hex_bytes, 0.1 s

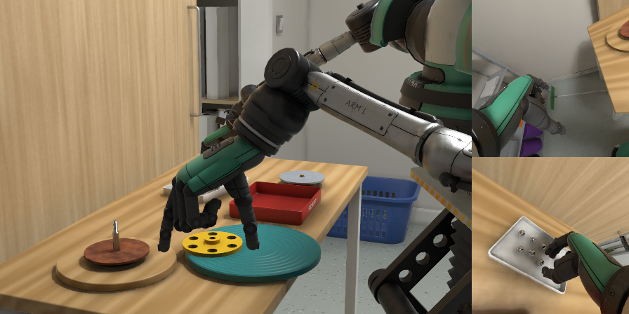R -51 447 1593, 2 100 0, -81 1 59, 26, tips 14 26 124, 24 67 126, 6 67 125, -10 41 65, -22 39 59. L -36 290 732, 0 100 0, 100 0 5, 64, tips 15 7 124, 15 -100 125, 6 -44 74, -10 -40 66, -21 -39 60. Base. Camera 1292, 0 25 97, 100 1 0

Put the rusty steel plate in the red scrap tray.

804803794800800800BB9800800800800800800800800800800800800800800800800800800800800800560800800800800800800800800800800800800800800800800800800
